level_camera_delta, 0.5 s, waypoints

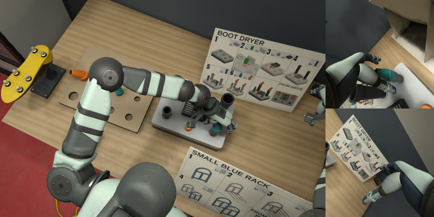R 452 749 286, 0 100 0, 24 0 97, 81, tips 13 -10 103, 18 89 104, 3 90 105, -11 90 102. L 209 942 284, 1 100 -2, -95 2 31, 80, tips 13 7 104, 20 -86 105, 6 -85 106, -8 -34 55. Base. Camera 1124, 1 94 35, 100 -1 0

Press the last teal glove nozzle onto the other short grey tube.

R500501501 L468432516500488500501t499500500i500500500m500500500r500500500 B501499500
